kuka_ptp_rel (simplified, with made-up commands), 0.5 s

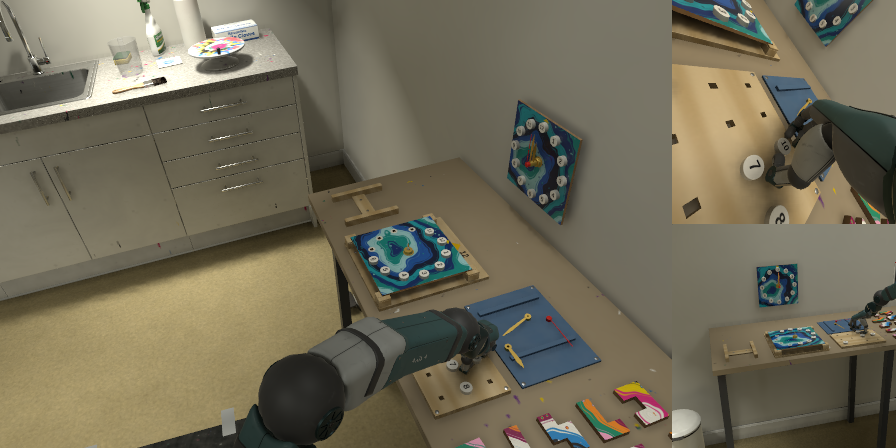R joints 62 29 93 19 -1, 370 -572 -3, 0 0 -100, 48 -88 0, 17, tips 17 24 107, 17 70 108, 6 43 74. Torso joints 423. Base. Camera -190 -186 872, 77 -17 -61, -28 -96 -9

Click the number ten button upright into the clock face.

GRIP(8.6)
SET_thumb({thumb_x 1.0, thumb_y 5.3, thumb_z -0.1})
SET_index({index_x 0.7, index_y -8.3, index_z 0.0})
